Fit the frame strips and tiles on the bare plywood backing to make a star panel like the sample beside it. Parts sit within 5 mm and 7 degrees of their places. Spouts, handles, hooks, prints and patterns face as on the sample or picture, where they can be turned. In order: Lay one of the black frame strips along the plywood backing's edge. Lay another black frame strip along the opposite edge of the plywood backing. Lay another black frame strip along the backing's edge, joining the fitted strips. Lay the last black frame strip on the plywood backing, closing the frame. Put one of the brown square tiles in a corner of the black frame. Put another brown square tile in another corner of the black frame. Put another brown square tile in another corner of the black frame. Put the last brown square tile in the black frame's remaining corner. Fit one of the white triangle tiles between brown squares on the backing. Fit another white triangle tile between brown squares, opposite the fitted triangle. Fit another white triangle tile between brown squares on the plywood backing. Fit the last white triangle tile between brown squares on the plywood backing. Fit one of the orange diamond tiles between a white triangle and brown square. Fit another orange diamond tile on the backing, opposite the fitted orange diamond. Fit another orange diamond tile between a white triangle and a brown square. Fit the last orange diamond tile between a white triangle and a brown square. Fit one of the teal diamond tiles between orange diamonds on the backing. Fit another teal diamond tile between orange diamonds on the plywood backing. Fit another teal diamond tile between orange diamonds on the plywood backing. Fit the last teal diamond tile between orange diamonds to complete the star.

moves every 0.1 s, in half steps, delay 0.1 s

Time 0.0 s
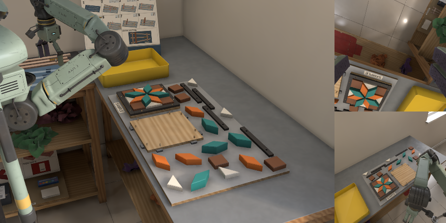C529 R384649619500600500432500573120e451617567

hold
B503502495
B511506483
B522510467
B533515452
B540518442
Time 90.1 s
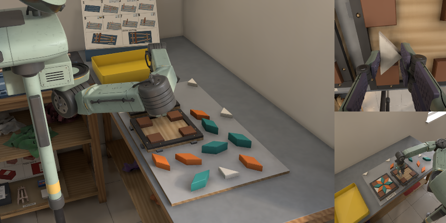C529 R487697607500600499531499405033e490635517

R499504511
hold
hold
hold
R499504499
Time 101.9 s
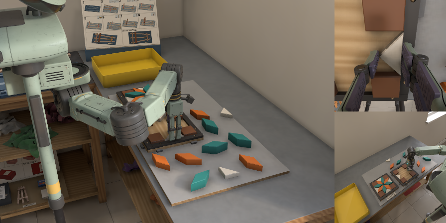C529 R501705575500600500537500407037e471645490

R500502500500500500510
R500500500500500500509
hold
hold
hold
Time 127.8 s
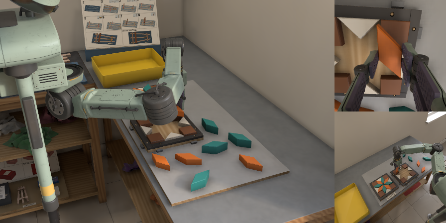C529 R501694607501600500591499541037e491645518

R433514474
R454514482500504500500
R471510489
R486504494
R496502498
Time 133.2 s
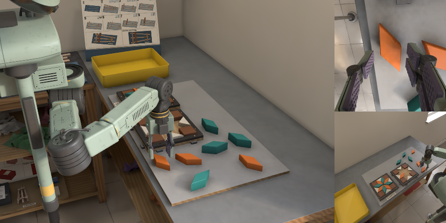C529 R490702537500600500595500532052e432654469

R500520500500500500490
R500514500
R500508500
hold
hold
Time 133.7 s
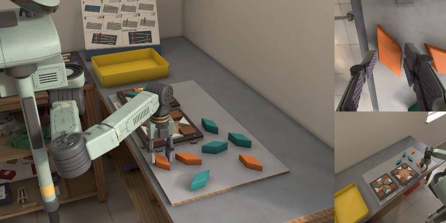C529 R490706537500600500595500532043e432656469

R500500500500502500487
hold
hold
hold
hold
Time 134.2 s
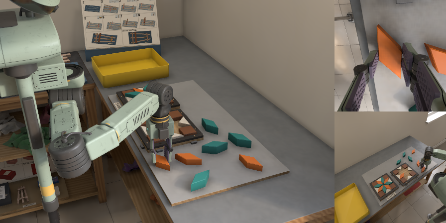C529 R490706537500600500595500531038e432656469

hold
hold
hold
R500492500
R500480503
R504464513500498500490
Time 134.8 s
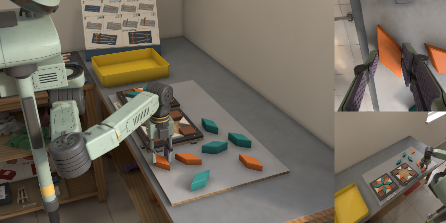C529 R490705537500600500595500531037e432655469

R508454530
R516456559500498500500
R523468582500496500500
R526480595500496500500
R528490599501496499500
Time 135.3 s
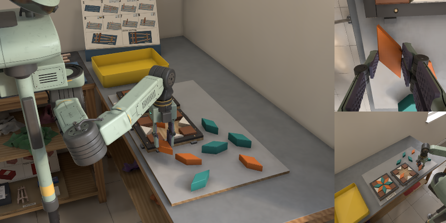C529 R493695549500600499594500533037e445647474

R526496600501496499500
R526500600503496500500
R525502590503496500500
R520504576
R516504553501498499500
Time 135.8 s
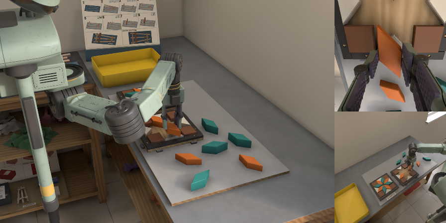C529 R500694576499600500593501537037e470642491

R510504534
hold
R500502503
R500500500
hold
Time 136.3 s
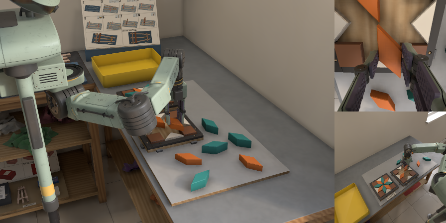C529 R502695584500600500593500538037e476641497

hold
R501504499
R501508499
R500512500
R500512500
R500510500
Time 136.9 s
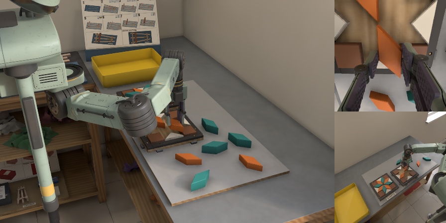C529 R503696584500600500593500538037e476642497

R500510500
R500512500
R500512500
R500510500
R500510500
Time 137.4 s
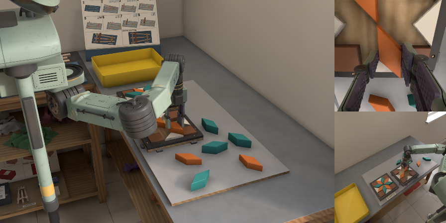C529 R503700584500600500593500538037e476644497

R500510500
R499512499
R500510497
R501508499499502499500
hold
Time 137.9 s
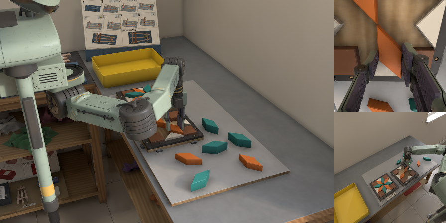C529 R503702583500600500593500538037e476645497

R500502500500500500500
R500502500
hold
R500502500500500500510
R500500500500500500509
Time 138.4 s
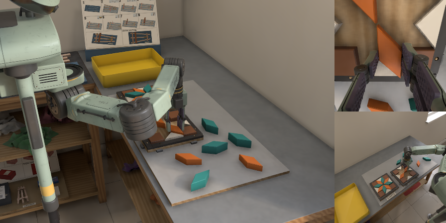C529 R503703583500600500593500537038e476645497

hold
hold
hold
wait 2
R500490500
R501480499500500500506
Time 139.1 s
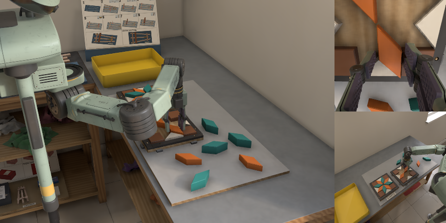C529 R503703583500600500593500537046e476645497

R512468492
R525462480
R548464464
R568474450
R579486442
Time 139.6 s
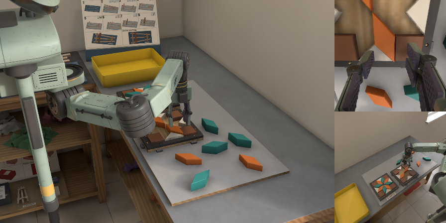C529 R508695579500600500593500537052e474642496

R582494439
R581500437
R582502439
R585502436
R584500438
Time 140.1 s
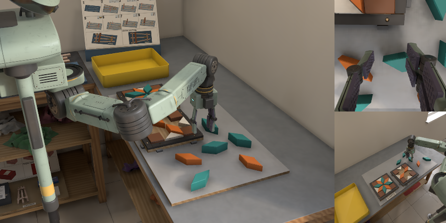C529 R530693563499600501593500537052e473644494

R584500438
R582504439
R585512439
R584520440
R575530446
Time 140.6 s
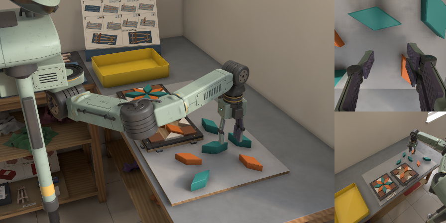C529 R553694546499600501593501537052e478645498

R565534452
R547528465
R529518482
R515510492
hold
